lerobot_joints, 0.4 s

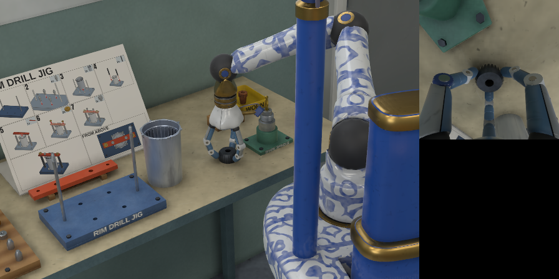R joints 26 63 79 113 -68 71 -65, 433 197 22, 0 -1 -100, -83 56 0, 48, tips 0 -31 147, 28 16 147, -28 16 147. Torso joints 482. Base. Camera -1132 553 982, 85 -17 -50, -22 -98 -5
{"j1.pos": 25.9, "j2.pos": 62.9, "j3.pos": 78.9, "j4.pos": 112.9, "j5.pos": -68.0, "j6.pos": 71.0, "j7.pos": -65.2, "grip.pos": 34, "thumb_x.pos": 0.0, "thumb_y.pos": -31.2, "thumb_z.pos": 146.7, "index_x.pos": 27.9, "index_y.pos": 16.2, "index_z.pos": 146.7, "middle_x.pos": -27.8, "middle_y.pos": 16.0, "middle_z.pos": 146.8, "t1.pos": 481.8, "forward.pos": 0.0, "left.pos": 0.0, "turn_left.pos": 0.0}

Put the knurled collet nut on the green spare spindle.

{"j1.pos": 26.9, "j2.pos": 61.7, "j3.pos": 80.9, "j4.pos": 112.8, "j5.pos": -66.5, "j6.pos": 72.1, "j7.pos": -66.3, "grip.pos": 21, "thumb_x.pos": 0.0, "thumb_y.pos": -13.4, "thumb_z.pos": 140.0, "index_x.pos": 5.7, "index_y.pos": 3.1, "index_z.pos": 136.6, "middle_x.pos": -5.6, "middle_y.pos": 3.0, "middle_z.pos": 136.6, "t1.pos": 481.7, "forward.pos": -0.1, "left.pos": 0.0, "turn_left.pos": 0.0}
